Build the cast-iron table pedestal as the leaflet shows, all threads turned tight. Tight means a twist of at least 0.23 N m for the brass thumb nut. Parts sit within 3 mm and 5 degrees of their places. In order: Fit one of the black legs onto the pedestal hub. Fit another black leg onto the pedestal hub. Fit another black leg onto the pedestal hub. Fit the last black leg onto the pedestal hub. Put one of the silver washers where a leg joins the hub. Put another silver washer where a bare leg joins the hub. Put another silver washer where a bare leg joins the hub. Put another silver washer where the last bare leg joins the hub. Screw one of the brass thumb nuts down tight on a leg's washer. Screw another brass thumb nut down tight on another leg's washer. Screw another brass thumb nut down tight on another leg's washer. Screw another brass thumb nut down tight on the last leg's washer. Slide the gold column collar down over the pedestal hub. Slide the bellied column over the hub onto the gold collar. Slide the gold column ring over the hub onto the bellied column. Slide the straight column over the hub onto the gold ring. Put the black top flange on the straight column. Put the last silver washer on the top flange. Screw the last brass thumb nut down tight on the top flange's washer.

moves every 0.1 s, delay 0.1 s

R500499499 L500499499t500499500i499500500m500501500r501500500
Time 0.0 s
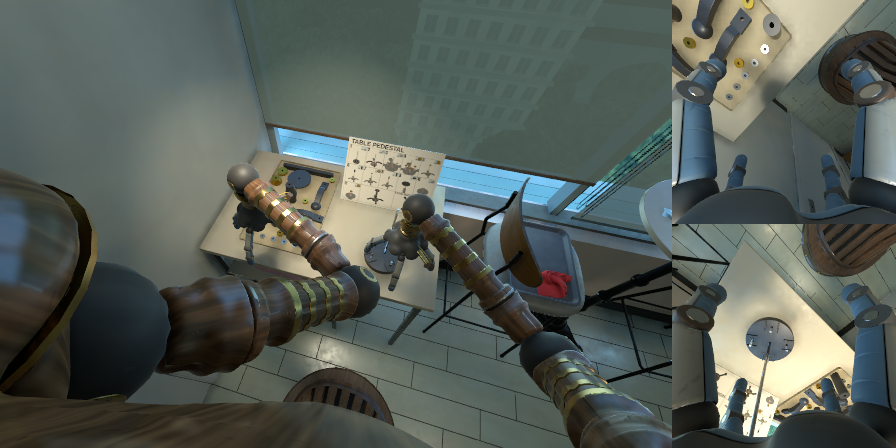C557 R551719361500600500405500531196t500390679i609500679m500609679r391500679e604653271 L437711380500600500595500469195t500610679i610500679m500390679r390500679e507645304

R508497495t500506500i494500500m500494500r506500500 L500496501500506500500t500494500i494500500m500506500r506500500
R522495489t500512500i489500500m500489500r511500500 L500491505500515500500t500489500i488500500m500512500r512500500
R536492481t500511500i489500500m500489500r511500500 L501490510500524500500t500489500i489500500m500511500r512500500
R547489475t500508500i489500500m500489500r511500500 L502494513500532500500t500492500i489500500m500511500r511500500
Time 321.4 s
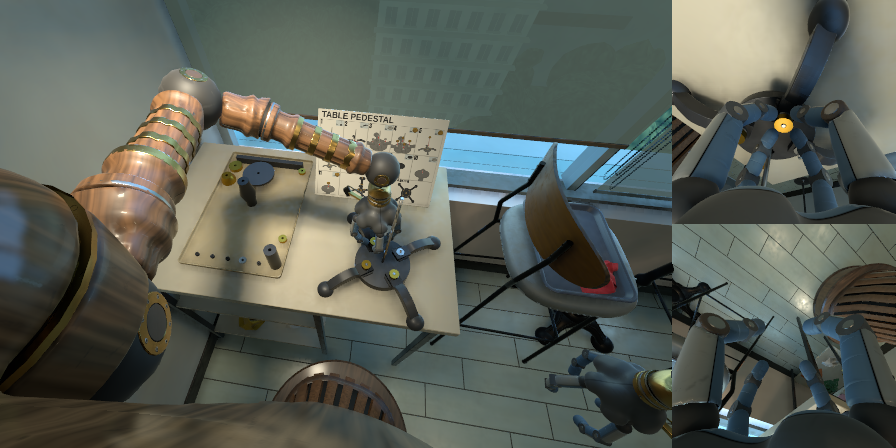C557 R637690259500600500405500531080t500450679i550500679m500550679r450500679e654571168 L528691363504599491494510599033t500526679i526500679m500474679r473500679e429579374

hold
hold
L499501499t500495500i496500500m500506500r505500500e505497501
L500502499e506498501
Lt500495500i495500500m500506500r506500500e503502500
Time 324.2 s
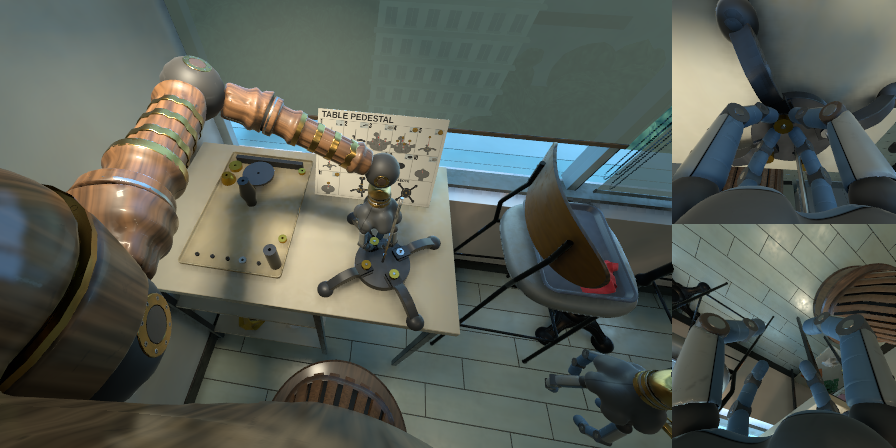C557 R637690259500600500405500531080t500450679i550500679m500550679r450500679e654570168 L528691363504599491569504572028t500524678i524499678m498476679r477501679e431574375

L498499499495500498500i500500501
L497497501486500494500i499501501m501498500r498500500
L497495503482491494500t500501501i500501501
L497493503487473501500r499499500e487510496
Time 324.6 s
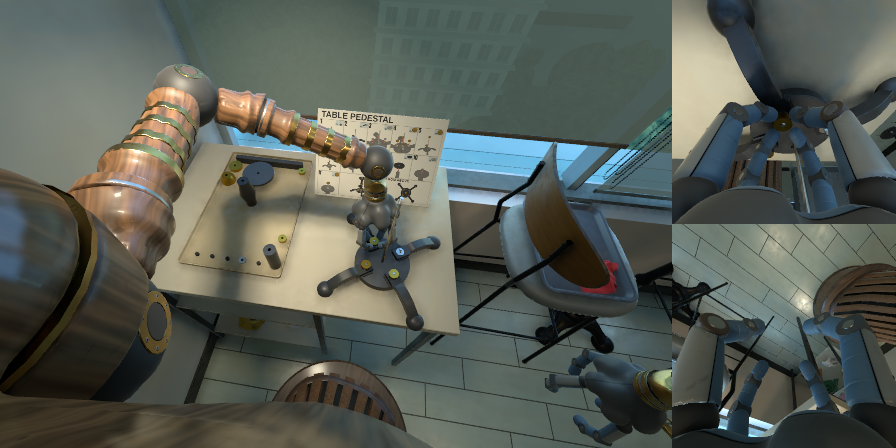C557 R637690259500600500405500531080t500450679i550500679m500550679r450500679e654570169 L527691363509597478568510573030t500524678i525499678m499475679r475501678e427578374

L497493502492460509500m501500500e498496500
L499495500494455513500e504492502
L500499499494455513500e505494502
L499500499494455513500
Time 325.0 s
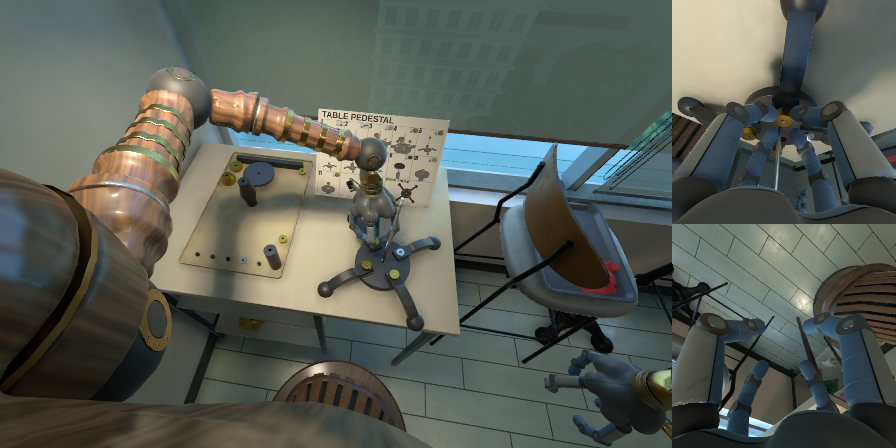C557 R637690259500600500405500531080t500450679i550500679m500550679r450500679e654571168 L528689363513595472513526596032t500525679i525499678m500474679r475500678e424578373

L498499500494455513500e503496501
L498499499495455513500
L499499499495455513500e506493502
L499500499494455513500
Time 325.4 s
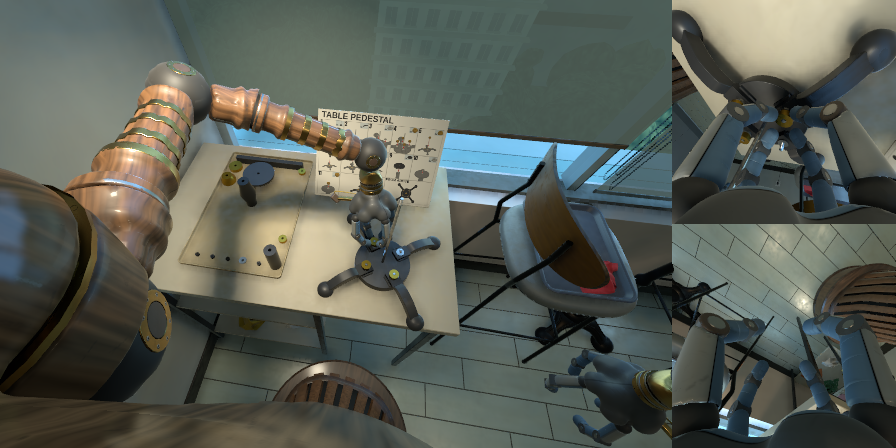C557 R637690259500600500405500531080t500450679i550500679m500550679r450500679e654571168 L528689363512595473444529578032t500525679i525499678m500474679r475500678e425576374

L499499500494455513500e507493502
L498499500494455513500
L498499500494455513500e504494501
L498500499494455512500e507491502
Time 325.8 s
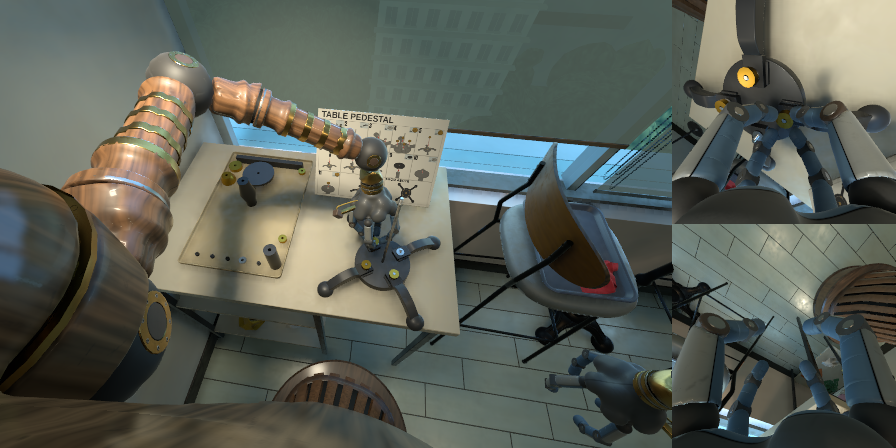C557 R637690259500600500405500531080t500450679i550500679m500550679r450500679e654571168 L527689364512595473404518520032t500525679i525499678m500474679r475500678e427573374

L499499499494455512500
L499499499494455513500e510489502
L500502498494455513500e514486502
L500506498495457513500e514488502
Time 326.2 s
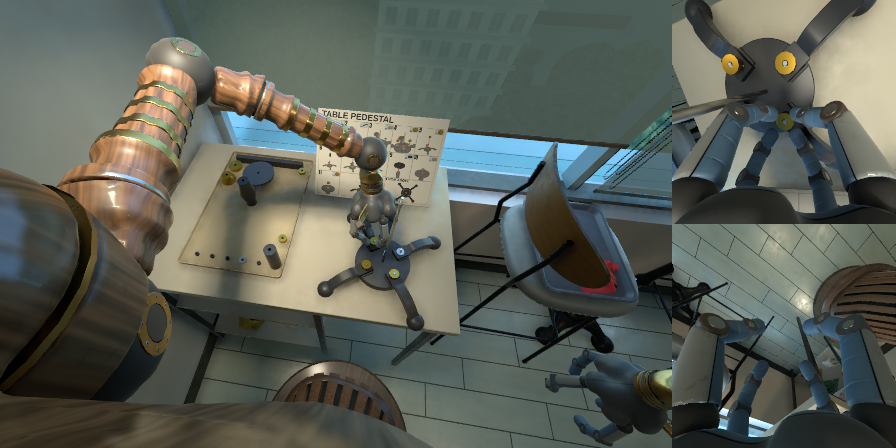C557 R637690259500600500405500531080t500450679i550500679m500550679r450500679e654571168 L528689364512595473412498453032t500525679i525499678m500474679r475500678e429568375

L499505498496471508500e508497501
L499501499498489503500e501501500
L498499499500498500500
L498500499
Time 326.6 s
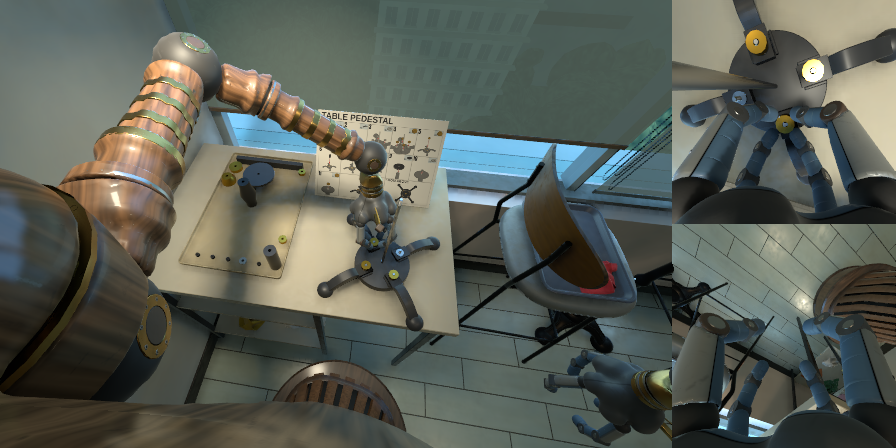C557 R637691259500600500405500531080t500450679i550500679m500550679r450500679e654571169 L528692363512595472434487426032t500525679i525499678m500474679r475500678e433566376

hold
hold
hold
L499500499t500495499i496501500m500504500r504500500
L498501500500504499500
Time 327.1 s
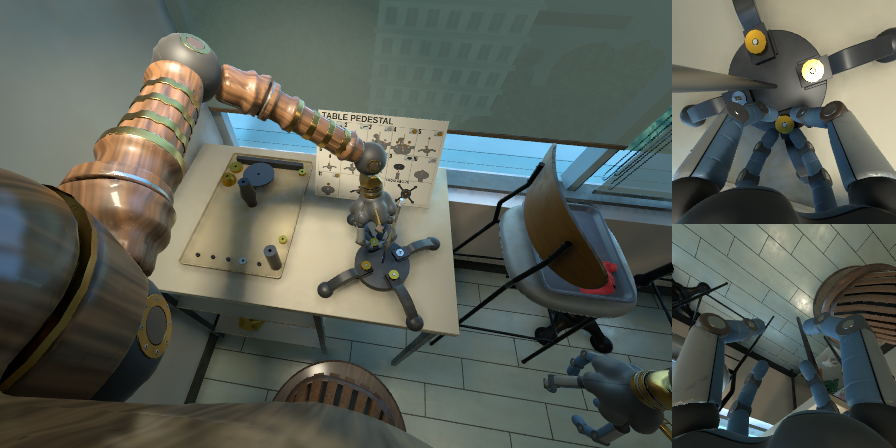C557 R637691259500600500405500531080t500450679i550500679m500550679r450500679e654571169 L528692363512595473434487426031t500525679i525500679m500474679r475500678e433566376

L498501499502521494500t500495500i496500500m500505500r504500500e484532496
L499500499505538489500t500501500i495500500m500505500r499500500e471555491
L499500500506544487500m501500500
L499500500506545487500t500495498i496501498m502505498r505498498
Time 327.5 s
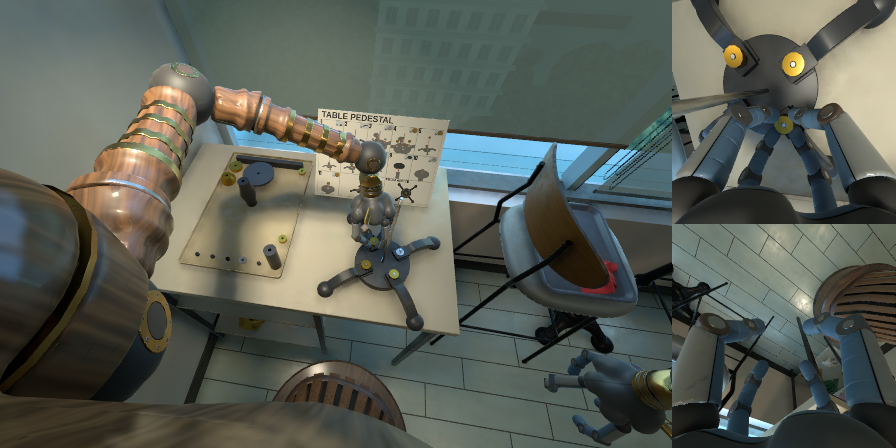C557 R637690259500600500405500531080t500450679i550500679m500550679r450500679e654571169 L527691363512595472410499456026t500523679i521499680m498478680r476501679e426577374

L500501499506545487500t500491496i490503494m503510494r511499495
L499501499506544487500t500489495i486503491m501514492r514500493e500506499
L499500499506544487500i488504493m501512493
L499500500506544487500t500491496i489505494r512498494e500505499
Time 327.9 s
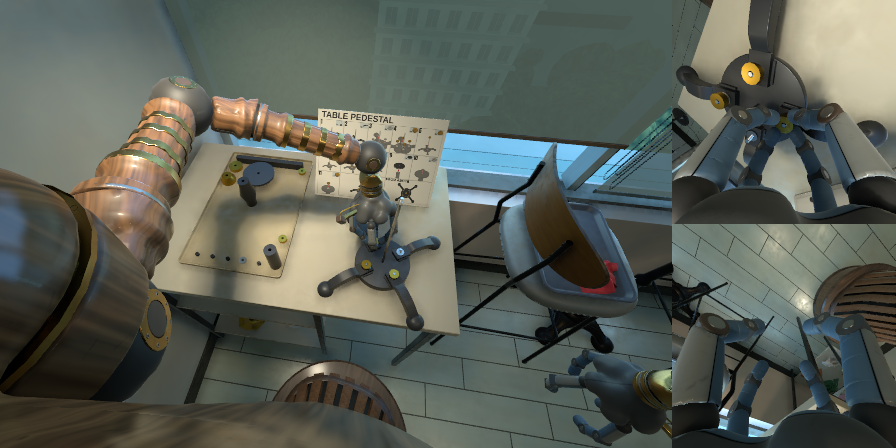C557 R637690259500600500405500531080t500450679i550500679m500550679r450500679e654571169 L527691363512595472404519523021t500521678i519497677m498479678r479502678e424582373

L499500500506544487500i491506495r513496494e500504499
L500500500506544487500i491507496m504511495e502502500
L501501500506544487500i492509496r514494493
L501501500506545486500t500494497i496509498m505505498r511492494e501505499
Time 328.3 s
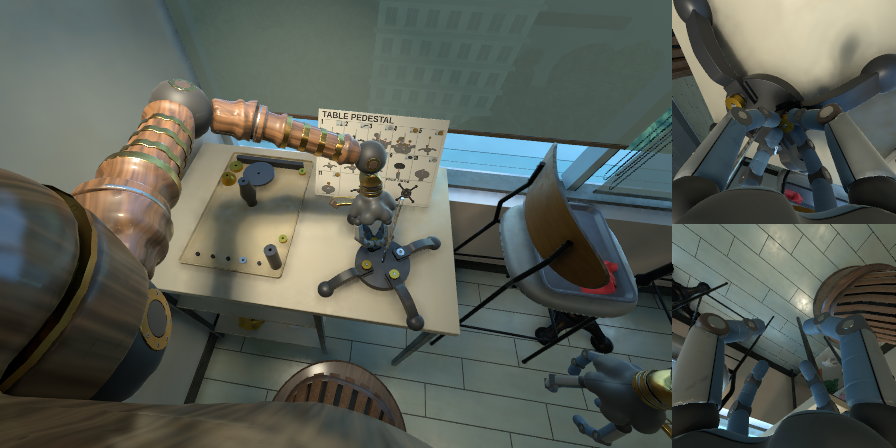C557 R637690259500600500405500531080t500450679i550500679m500550679r450500679e654571169 L527691363512595472444529577019t500521679i517496677m498482676r478504679e423583372

L500502499506545486500i496510498m504501500r509491495
L500503498506545487500t500496498i496509499m504499501r507491497e500505499
L500503498507544487500r504496499e502503500
L500503498506544487500t500495498m503500500r503498499
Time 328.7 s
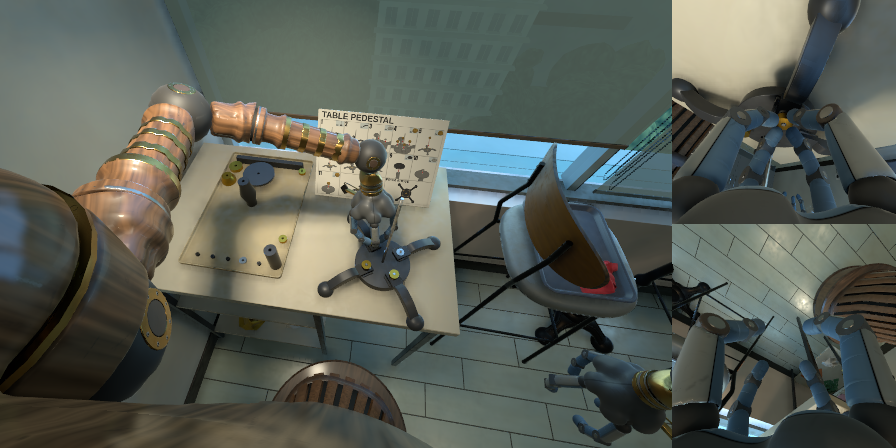C557 R637690259500600500405500531080t500450679i550500679m500550679r450500679e654571169 L528690364512595472511527596018t500520678i519494677m499483677r482499676e423585372

L499504498506545487500t500494497i495511498m503500500r501498500e502506499
L500504499506545487500e502502500
L500503498506545487500t500494497i493508496m506503499r502499499e502502500
L500503497505536489500t500493496i491507495m509504498r504499498
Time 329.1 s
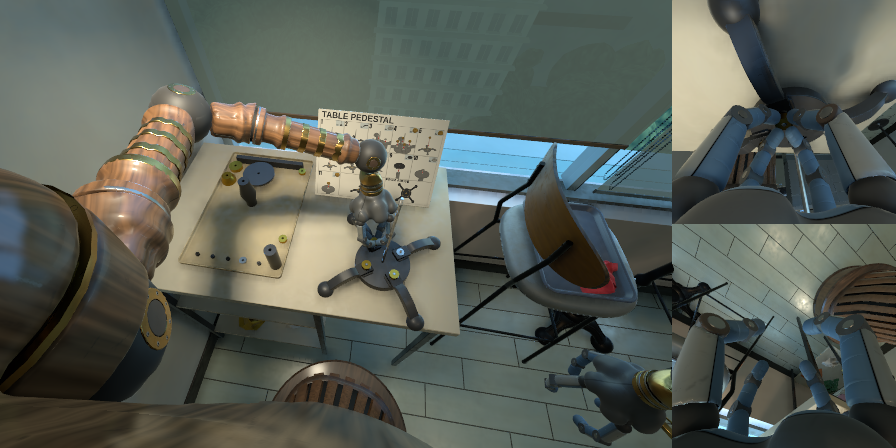C557 R637690259500600500405500531080t500450679i550500679m500550679r450500679e654571169 L528690364512595472572511568018t500520678i520499678m494482677r482499677e422585372

L500503497503518494500t500492496i489506494m513505498r506499497
Li490500495m514506497
L499504498500501500500t499492496i489500494m514507497r505500497
hold
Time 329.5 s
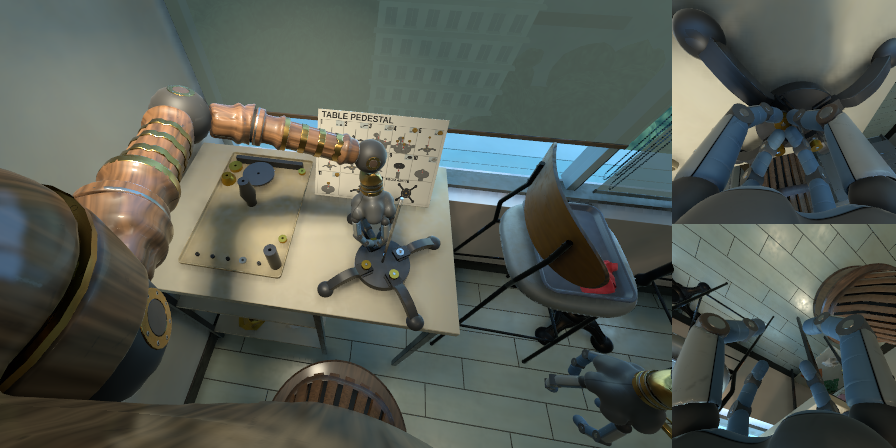C557 R637690259500600500405500531080t500450679i550500679m500550679r450500679e654571169 L528690364512595473587503549017t500519678i519503677m493482676r483499676e422586372

hold
Lt500495498i493500497m505505499r503501499
Lt500499500i499500500m501500500r501500500
Lt500501500i501500500m500499500r499500500
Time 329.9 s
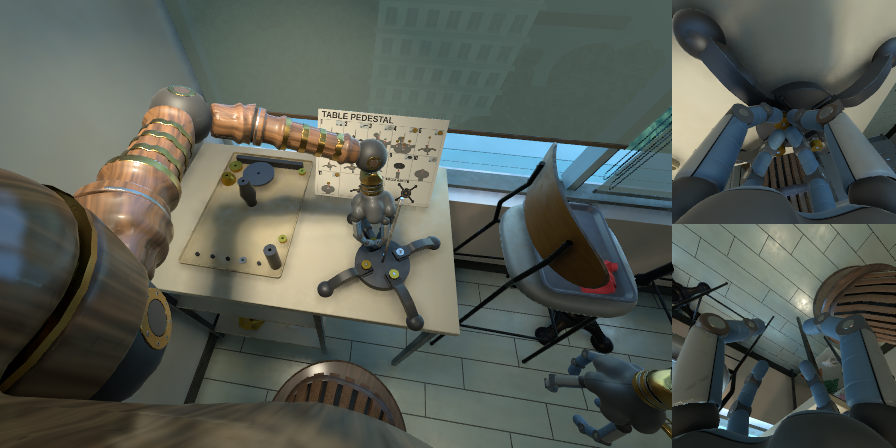C557 R637690259500600500405500531080t500450679i550500679m500550679r450500679e654571169 L528690364512595472587503549018t500519678i519503677m492482676r483499677e422586372

Lt500502500i502500500m501498500r498500500
Lt500502500i503500500m501497501r498500500
Lt500502500i503500500m502496501r497500500
Lt500503499i503500500m502494501r495499500
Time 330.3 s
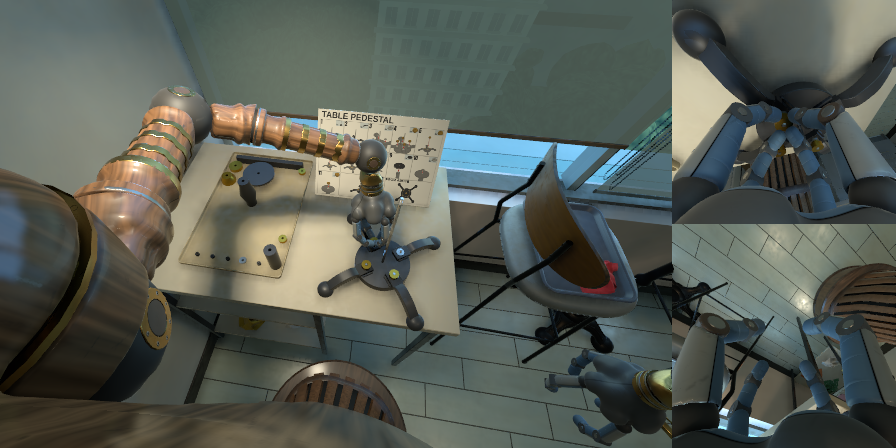C557 R637690259500600500405500531080t500450679i550500679m500550679r450500679e654571169 L528691364512595472587503549020t500522678i521503677m491482675r482499676e422586371

Lm502493502r495499501
Lt500501500m502493503r495499501
Lr497500501
L499498499499493502500m500501500r499500500
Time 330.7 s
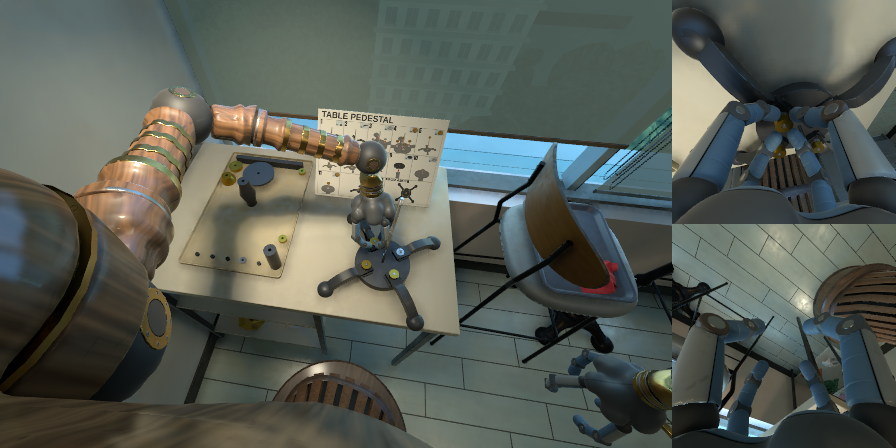C557 R637690259500600500405500531080t500450679i550500679m500550679r450500679e654571168 L528691363512595472587503549030t500524678i524503677m493475677r477498676e422586371

L498495499497478506500t500501500i501499500m502501500r499501501e501496501
L498494500496466509500t500502501i502498501m504500501r498501502e500495501
L499496500496463511500m505499502r498501502e502497501
L499499499496463511500i502498501m504498501e503498501
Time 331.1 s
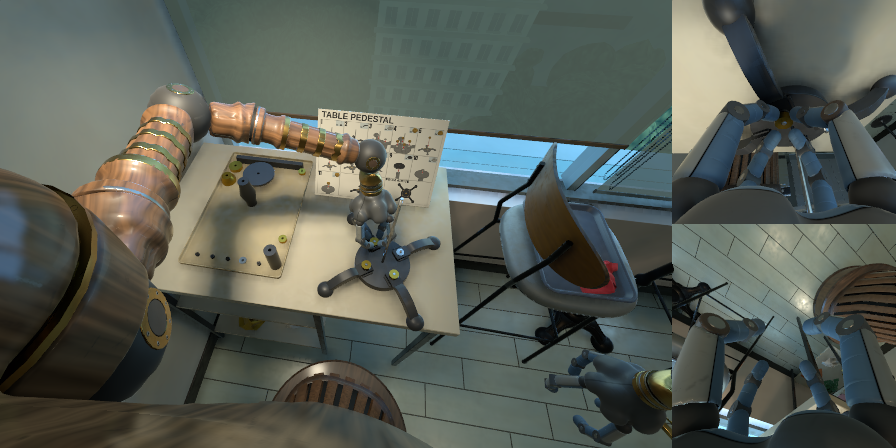C557 R637690259500600500405500531080t500450679i550500679m500550679r450500679e654571168 L527690363512595472563514576031t500526678i525501678m496475678r475499678e422585372

L499502499495463511500r499501500
L499503498498466510500e506496502
L500502498504474509500
L500500497509482508500
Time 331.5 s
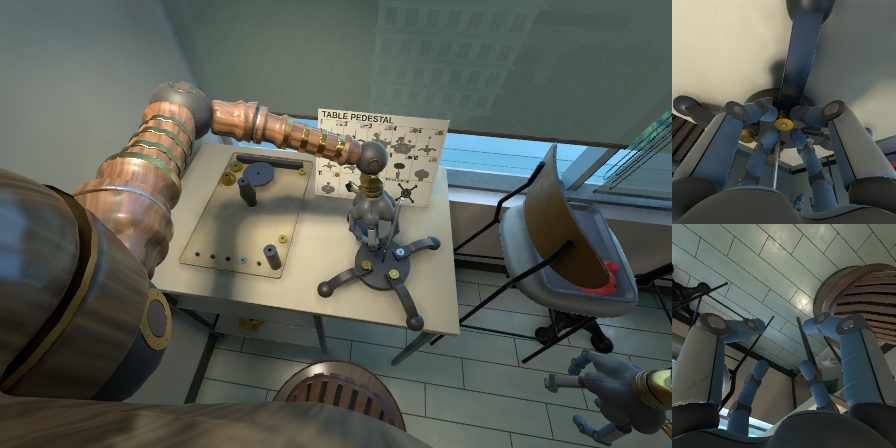C557 R637690259500600500405500531080t500450679i550500679m500550679r450500679e654571168 L528691363511596475513523596033t500526679i526500678m499474678r474500678e423584372

L500500496511488508500m501500500
L500500498510492506500
L499500499
hold
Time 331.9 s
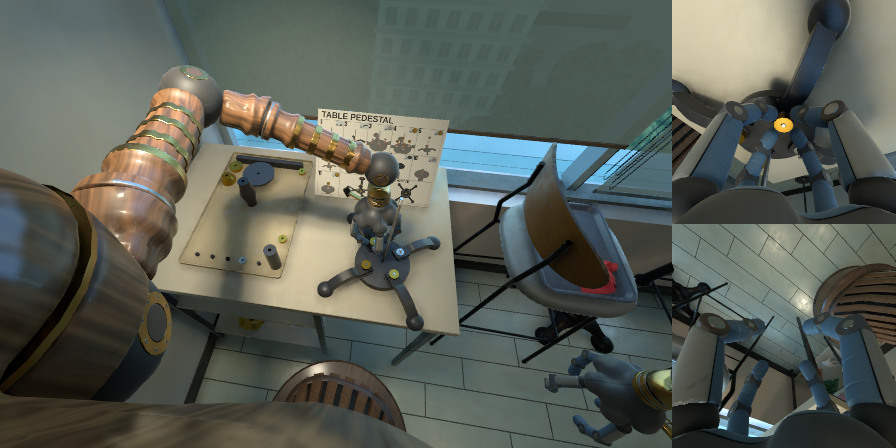C557 R637690259500600500405500531080t500450679i550500679m500550679r450500679e654571169 L528691363504599490495510599033t500526679i526500678m500473678r474500678e429578374

hold
hold
hold
L500501498t500498500i499500501m500501501r501500501
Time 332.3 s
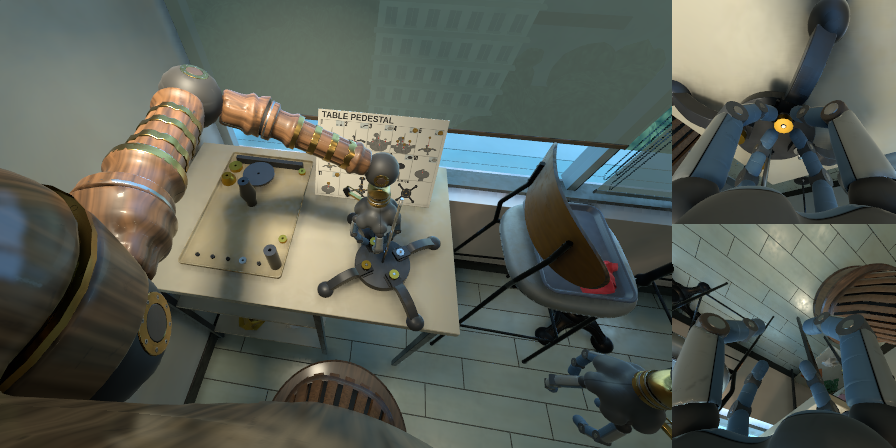C557 R637690259500600500405500531080t500450679i550500679m500550679r450500679e654571168 L528691363504599490495510599033t500526679i526500678m500473678r474500678e430578374

L500502498t500495500i496500500m500504500r504500500
Lt500495500i495500500m500505500r505500500
L498500499500503500500t500497500i494500500m500505500r505500500
L498500499501519498500t500501500i500500499m500505500r505500500e503496501
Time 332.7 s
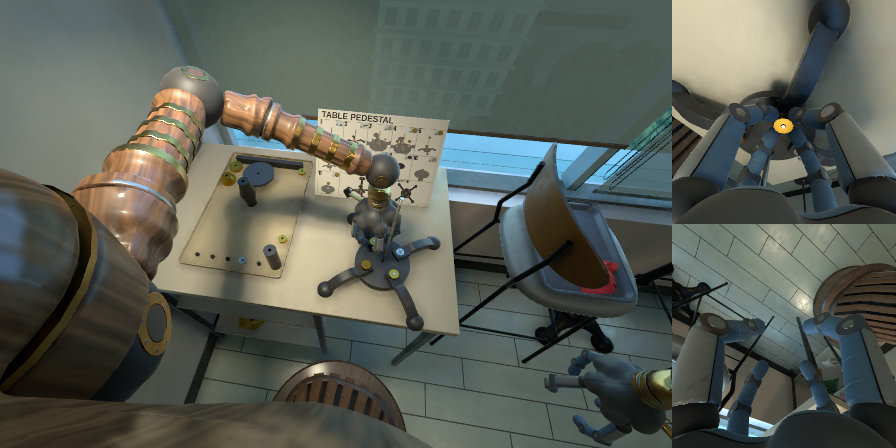C557 R637690259500600500405500531080t500450679i550500679m500550679r450500679e654571169 L528692363504599490495510599026t500523679i523500679m500477679r477500679e430578374

L499500499502537496500t500497499i497500499m500502499r502500499
L499500499501531497500t500488494i485502492m501514492r515499492
L498500499501513499500t500480489i473502484m502525484r525498484
L499499499t500478487i469502480m502530480r529499480
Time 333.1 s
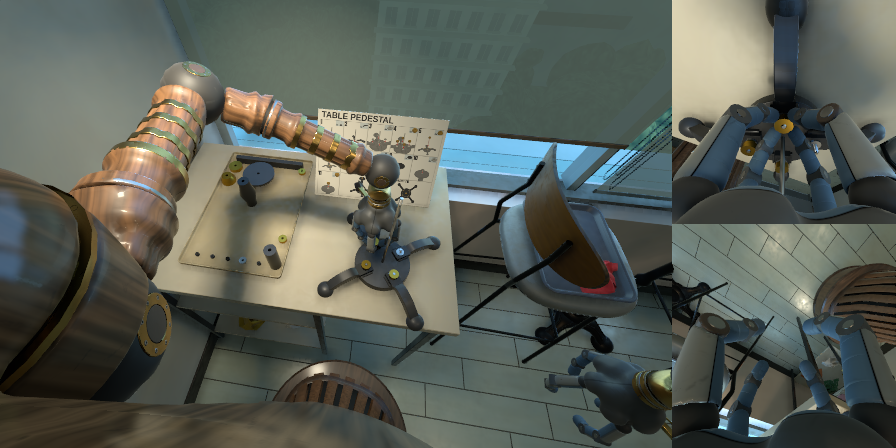C557 R637690259500600500405500531080t500450679i550500679m500550679r450500679e654571169 L528692363504599490534508594022t500521679i522499679m498479679r479501679e431577375

Lt500485492i478502488m503521488r521499488
Lr520499488
Li478503488
Lr520498488
L498497499
hold
Lt500483490i476503486m503523486r523498486
Lt500481489i473503483m503526484r525498484
